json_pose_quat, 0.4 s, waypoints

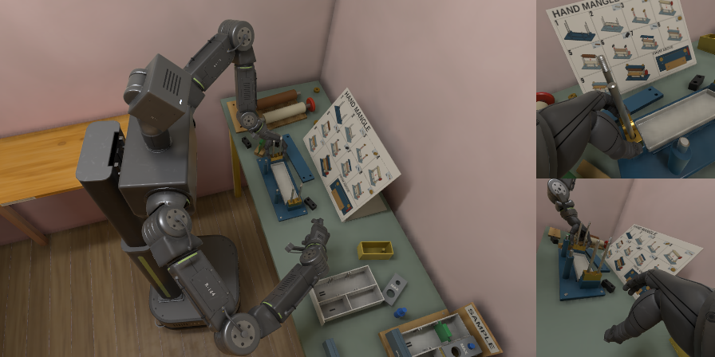R 483 -119 949, -10 42 -90, 56 77 30, 67, tips 13 0 105, 20 79 106, 5 79 106, -8 34 55, -18 33 50. L 409 245 910, 9 -43 -90, -98 -21 0, 45, tips 13 -10 104, 20 -68 105, 5 -67 105, -9 -36 47, -18 -35 43. Base. Camera 260 -611 2050, 8 55 -83, 100 -9 3
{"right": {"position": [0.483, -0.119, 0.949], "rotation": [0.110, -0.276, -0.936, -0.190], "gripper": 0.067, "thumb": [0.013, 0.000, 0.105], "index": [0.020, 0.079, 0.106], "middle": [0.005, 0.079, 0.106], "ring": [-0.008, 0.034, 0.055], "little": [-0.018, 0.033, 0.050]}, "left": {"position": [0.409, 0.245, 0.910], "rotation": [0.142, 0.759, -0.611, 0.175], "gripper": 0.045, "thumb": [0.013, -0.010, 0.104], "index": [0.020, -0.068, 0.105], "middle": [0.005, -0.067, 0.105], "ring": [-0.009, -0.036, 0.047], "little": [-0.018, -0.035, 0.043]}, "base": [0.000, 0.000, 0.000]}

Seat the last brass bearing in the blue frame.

{"right": {"position": [0.483, -0.119, 0.948], "little": [-0.018, 0.033, 0.049]}, "left": {"position": [0.410, 0.245, 0.910], "rotation": [0.142, 0.759, -0.611, 0.174], "gripper": 0.053, "thumb": [0.013, -0.005, 0.104], "index": [0.020, -0.073, 0.106], "middle": [0.004, -0.072, 0.105], "little": [-0.018, -0.035, 0.042]}}
